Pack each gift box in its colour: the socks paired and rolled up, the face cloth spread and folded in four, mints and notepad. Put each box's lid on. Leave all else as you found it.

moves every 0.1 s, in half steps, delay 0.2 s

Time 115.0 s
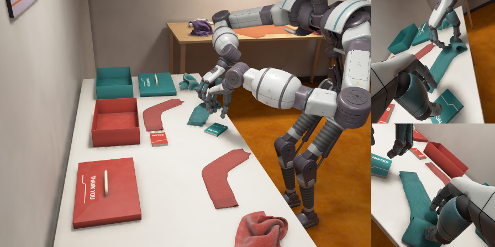C528 R536677668491599495413490452042t521527653i530589655m506589654e562607798 L543672608500600501563501422041t521472654i530412655m506411655e652625525

hold
Ri500502500
hold
hold
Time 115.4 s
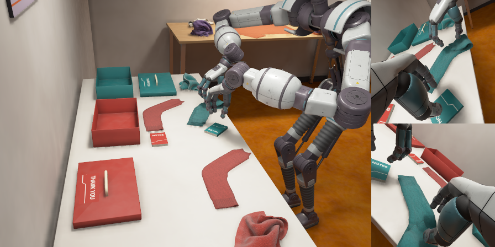C528 R537676668487599493413486452055t521521653i530596655m505596655e563607800 L543672608500600500563501422041t521472654i530412655m506411655e652625525

hold
hold
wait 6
R517504508499502506500
R532508517495504511500
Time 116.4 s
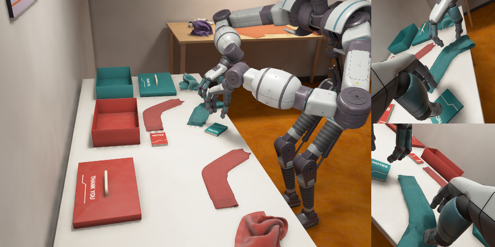C528 R537676668488599493413486452056t521520653i530596655m505596655e563607799 L543672608500600500563501422041t521472654i530412655m506411655e652625525

R540510522493504511500
R540510522495504511500
R540512520495504511500
R538512521495506511500e522516516
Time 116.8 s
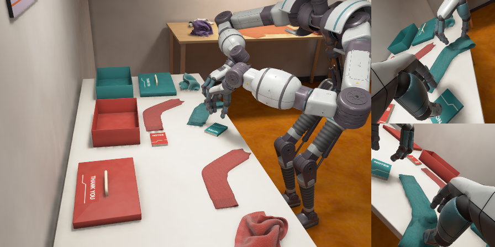C528 R543677672481598490413478455056t521520653i530596655m505596655e566610803 L543672608500600500563501422041t521472654i530412655m506411655e652625525

R538512521495506512500e519516514
R536510519493504513500t500502500i500498500m500498500
R525516512493502511500t500504500m500499500
R511518505495500512500t500507499i500495499m500498499
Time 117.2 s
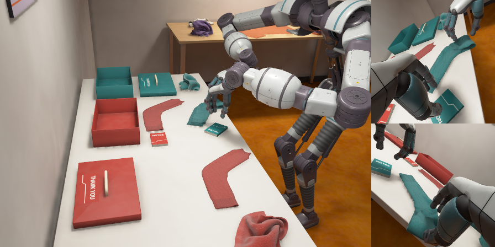C528 R551679676472595487414469459056t521520653i530596655m505596655e571613806 L543672608500600500563501422041t521472654i530412655m506411655e652624525

R506522501495500512500t500502500i500497500m500497500
R506522501493500513500t500501500i500498500m500499500
R504520502493500513500t500504500i500497500m500498500
R504518504495500512500t500502500m500498500
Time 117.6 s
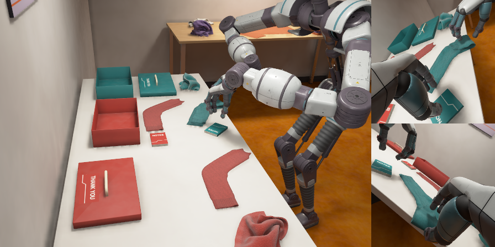C528 R554683677463591483417459461047t521525653i530592655m506593654e575618808 L543672608500600500563501422041t521472654i530412655m506411655e652624525

R504520502493500513500t500499500i500499500m500499500
R506520501493500513500t500502500i500498500m500499500
R504514502497500508500t500500501i500499500m500499500e502512496
R502504500498500504500t500504500i500496500m500496500
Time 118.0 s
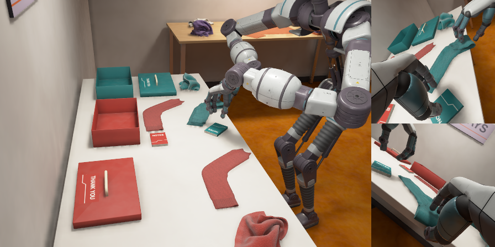C528 R554687678455586478422450464044t521526653i530590654m506592654e578623809 L543672608500600500563501422041t521472654i530412655m506411655e652624525

R498500498t500504500i500496500m500495500
R500502500500500502500t500505500i500495500
Rt500504500m500495500
R500502502498500502500t500504500i500496500m500496500
